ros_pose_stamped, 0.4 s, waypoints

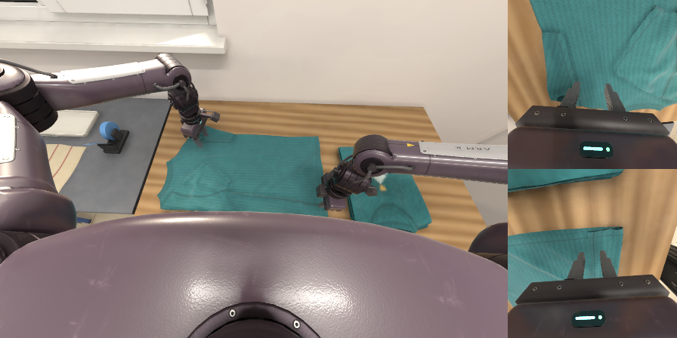R 293 -234 68, 0 0 -100, -100 3 0, 28. L 519 229 98, 0 0 -100, -97 23 0, 47. Base. Camera 117 2 665, 44 2 -90, 4 -100 0
right_pose: {position: {x: 0.2928, y: -0.2345, z: 0.0678}, orientation: {x: -0.697, y: 0.717, z: -0.001, w: 0.001}}
right_gripper: {position: 0.0280}
left_pose: {position: {x: 0.5193, y: 0.2287, z: 0.0977}, orientation: {x: 0.619, y: -0.785, z: 0.001, w: 0.001}}
left_gripper: {position: 0.0465}
base: {forward: 0.0000, left: 0.0000, turn_left: 0.000}

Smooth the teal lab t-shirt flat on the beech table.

right_pose: {position: {x: 0.2584, y: -0.2297, z: 0.0567}, orientation: {x: -0.697, y: 0.717, z: -0.001, w: 0.002}}
right_gripper: {position: 0.0161}
left_pose: {position: {x: 0.5455, y: 0.2318, z: 0.0967}, orientation: {x: 0.660, y: -0.751, z: 0.002, w: -0.001}}
left_gripper: {position: 0.0535}
base: {forward: 0.0000, left: -0.0001, turn_left: 0.000}
